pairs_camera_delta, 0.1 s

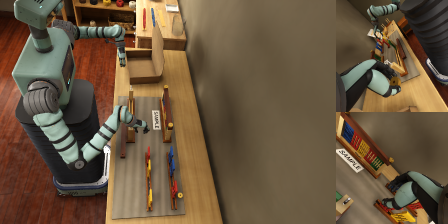R -150 105 1245, -11 61 78, 99 0 14, 27, tips 12 20 105, 20 59 106, 5 59 105. L -310 -320 1510, -15 61 78, -42 -75 51, 20, tips 11 -23 104, 20 -55 105, 5 -56 105. Base. Camera 2058, 14 -61 -78

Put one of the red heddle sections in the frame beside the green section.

R: position x=+27 y=+41 z=-17 rotation rx=+0.0 ry=-0.6 rz=+0.5 grip=+1 thumb thumb_x=+0 thumb_y=+0 thumb_z=+0 index index_x=+0 index_y=+0 index_z=+0 middle middle_x=+0 middle_y=+0 middle_z=+0 | L: position x=+0 y=-1 z=+0 grip=-15 thumb thumb_x=+1 thumb_y=-16 thumb_z=-5 index index_x=-1 index_y=+7 index_z=-2 middle middle_x=+0 middle_y=+8 middle_z=-3 | base forward=+0 left=+0 turn_left=+0.0
